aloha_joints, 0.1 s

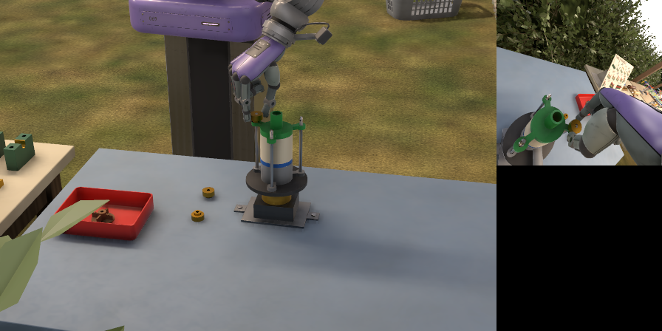R joints -46 90 96 -37 -87 85, 545 359 999, -1 -1 -100, 79 -62 0, 6, tips 15 27 122, 15 66 123, 7 32 75, -8 29 68, -17 30 58. Torso joints 702. Base. Camera 1735 777 1561, -83 -30 -47, -33 94 -2
[-0.804, 1.569, 0.096, -0.642, -1.513, 1.485, 0.07, 0.015, 0.027, 0.122, 0.015, 0.066, 0.123, 0.007, 0.032, 0.075, -0.008, 0.029, 0.068, -0.017, 0.030, 0.058, 0.702, 0.000, 0.000, 0.000]

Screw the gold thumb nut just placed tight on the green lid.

[-0.756, 1.568, 0.045, -0.539, -1.186, 1.012, 0.15, 0.014, 0.022, 0.121, 0.015, 0.072, 0.123, 0.007, 0.033, 0.078, -0.008, 0.030, 0.071, -0.017, 0.030, 0.062, 0.702, 0.000, 0.000, 0.000]
